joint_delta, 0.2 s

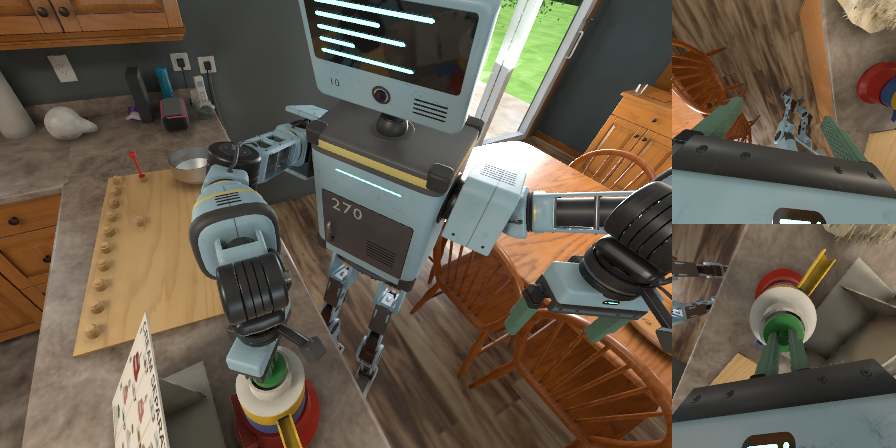R joints 115 -6 -94 50 -74 96 -52, 513 54 274, 1 0 -100, 94 33 1, 14. L joints 16 116 22 115 128 -103 62, 271 404 388, 0 0 -100, 49 -87 0, 110. Torso joints 515. Base. Camera 649 237 797, -63 -36 -69, -54 84 6

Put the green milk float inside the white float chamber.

R489507495517494487508495 L501500500500500500500500 B500500500
